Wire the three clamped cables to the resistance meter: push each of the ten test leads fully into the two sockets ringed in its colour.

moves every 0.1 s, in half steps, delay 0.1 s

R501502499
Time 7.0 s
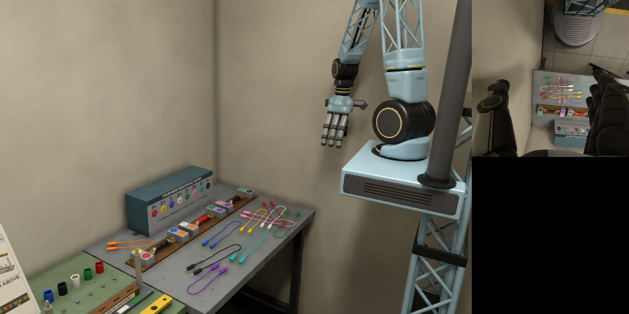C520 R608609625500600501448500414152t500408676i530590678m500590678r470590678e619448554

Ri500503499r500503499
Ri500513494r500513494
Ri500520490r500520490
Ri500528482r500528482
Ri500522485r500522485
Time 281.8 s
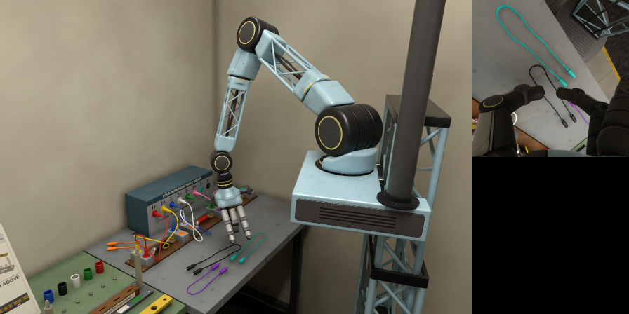C520 R500689571517598488529484406019t500478658i530625657m500520660r470625657e520511592

R506520465487424528500e508514512
R504520469492436526500e489508497
R504520472493446522500
R505524479496460517500e468512488
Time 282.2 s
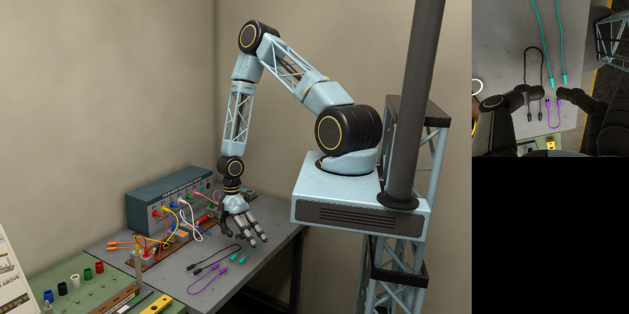C520 R500693564505599486576487436019t500478658i530625657m500520660r470625657e521514594

R505530490497476511500e494530514
R503530494498486507500e520538534
R501518499498494504500e521526527
Re511508509
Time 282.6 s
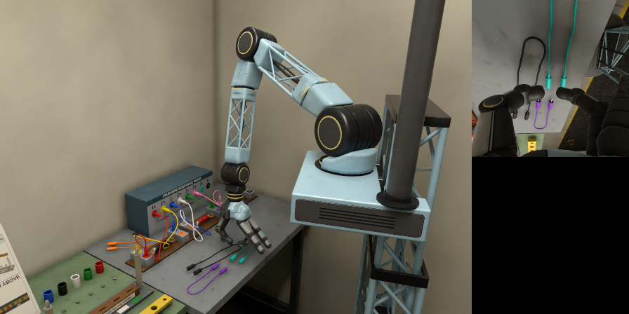C520 R501699562500599485586492450019t500478658i530625657m500520660r470625657e519519596

hold
hold
hold
hold
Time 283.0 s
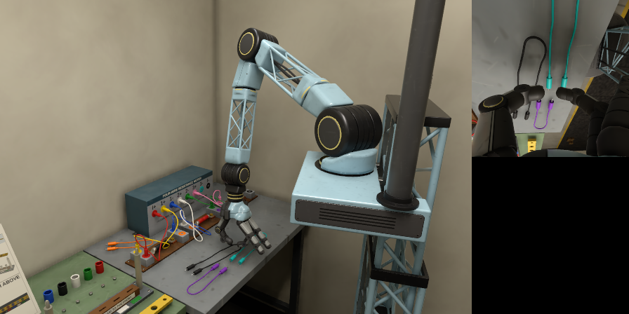C520 R501699562500599484587493451019t500478658i530625657m500520660r470625657e521520597

R503518503501498501500
R507536507
R509546510
R504544504
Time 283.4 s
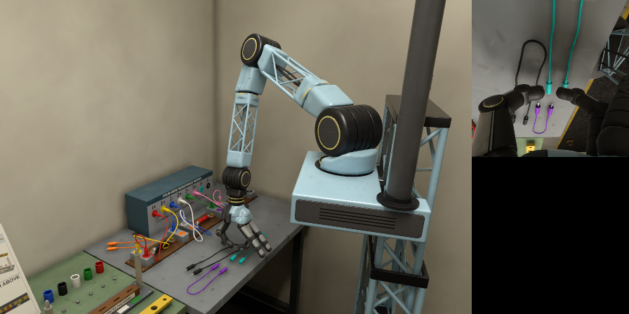C520 R502704563499599485587493452019t500478658i530625657m500520660r470625657e524525601

R501538501
R500528500
R500516500
hold
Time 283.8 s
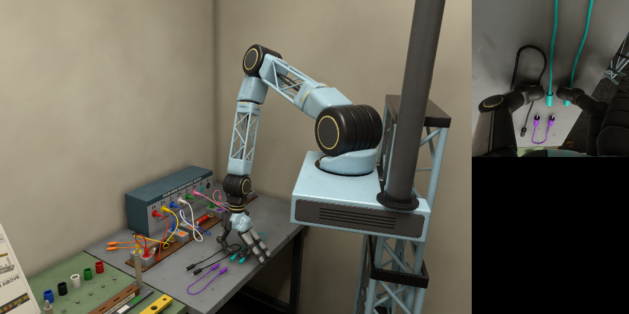C520 R502711563499599485587493452019t500478658i530625657m500520660r470625657e526535606

hold
Rt500500501m500498500
Rt500504501m500495500
hold
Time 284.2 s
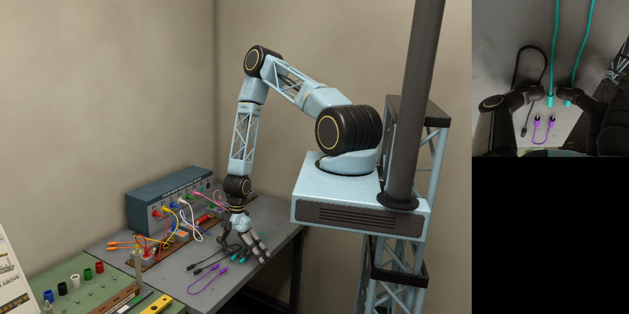C520 R502711563499599485587494451018t500478657i530625657m500519660r470625657e527535606

Rt500500501m500495500
Rt500498500m500495500
Rm500495500
Rm500495500
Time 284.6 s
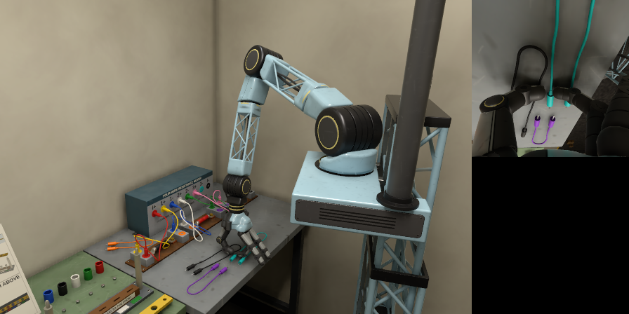C520 R502711564499599485587494451011t500479657i530625657m500513660r470625657e527535606

Rm500495500
Rt500499501m500495500
Rm500495500
Rt500501501m500499500
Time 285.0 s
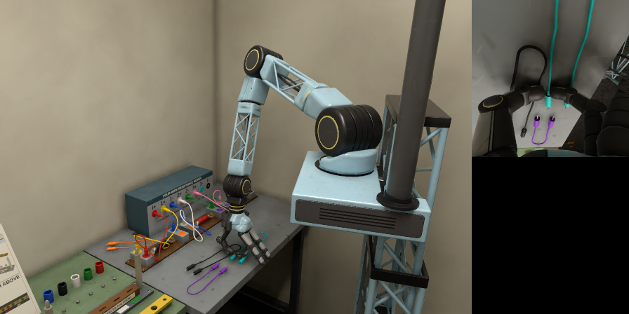C520 R502712563499599485587494451006t500479657i530625657m500508660r470625657e527535606

Rt500505499i500498501m500495497r500497503
R501500499t500506499i500497503m500495496r500495505
R501492499t500506499i500497503m500494497
R501478499t500505498i500494505m500494497
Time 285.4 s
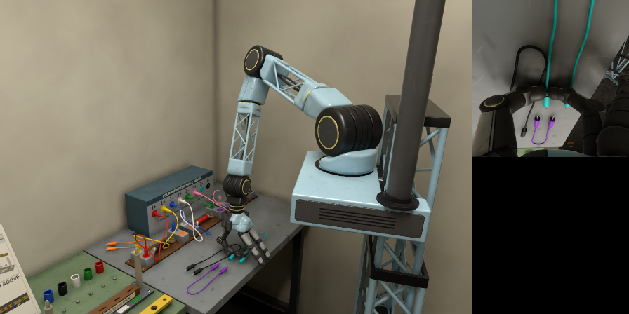C520 R502711563499599485587494451000t500481657i530623659m500505658r470622660e527535606

R500464500t500506498i500496503m500493497
R500458500t500507498m500492496r500498501
R500472500t500507497m500491495
R500490500t500507497i500504497m500490494r500497502
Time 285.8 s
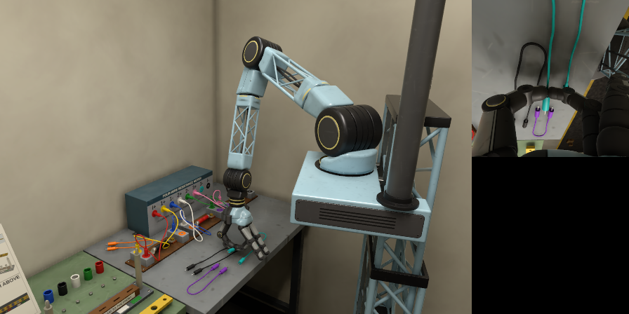C520 R502704563499599485587494451000t500483657i530614666m500504659r470619662e525528603

Rt500508496m500488493r500495504
hold
Rt500509496i500501499m500487492r500495504
Rt500509495m500486491
